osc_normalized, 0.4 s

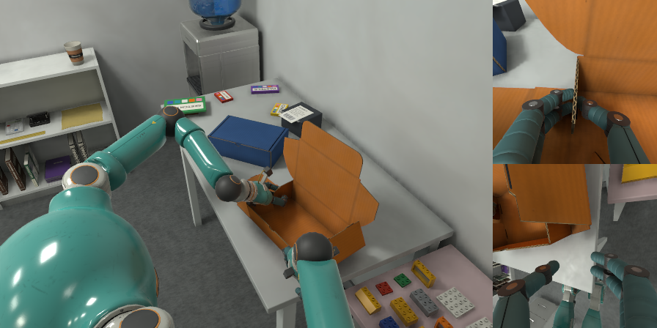R 471 -157 62, 16 40 -90, -2 -91 -40, 46, tips 0 -32 145, 12 32 147, -12 31 147. L 617 126 28, 80 9 -59, 11 -99 0, 0, tips 0 7 145, 12 -7 146, -12 -7 146. Base. Camera 119 -612 855, 36 70 -62, 87 -49 -4

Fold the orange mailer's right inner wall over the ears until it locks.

[-0.032, 0.495, -0.031, -0.140, 0.006, -0.115, 0.27, 0.000, 0.000, 0.000, 0.000, 0.000, 0.000, 0.000, 0.000, 0.000, 0.000, 0.000, 0.000, 0.000, 0.000, 0.000, 1.00, 0.000, 0.000, 0.000, 0.000, 0.000, 0.000, 0.000, 0.000, 0.000, 0.000, 0.000, 0.000]
